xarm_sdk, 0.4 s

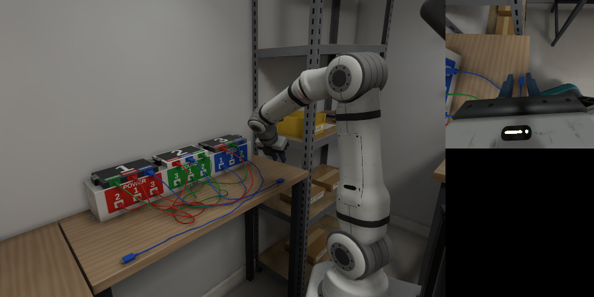R 354 -357 106, -15 -58 -80, -97 24 1, 27. Camera 94 611 481, 44 -84 -31, -89 -45 -5
arm.set_servo_cartesian([353.8, -356.6, 106.0, 179.2, -36.6, -103.3])
arm.set_gripper_position(207)

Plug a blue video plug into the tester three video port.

arm.set_servo_cartesian([351.3, -356.4, 45.0, 179.5, -37.0, -111.3])
